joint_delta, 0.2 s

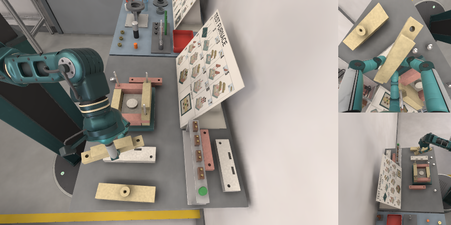R joints -22 -12 119 -33 -83 -126, 347 40 137, 1 0 -100, -81 59 -1, 33, tips 0 -31 153, 18 11 151, -19 11 151. Torso joints 811. Base. Camera 564 -36 605, -26 47 -85, 83 56 5

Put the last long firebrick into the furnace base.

R399448600539493408485t500514495i492492496m506493497 B500500500
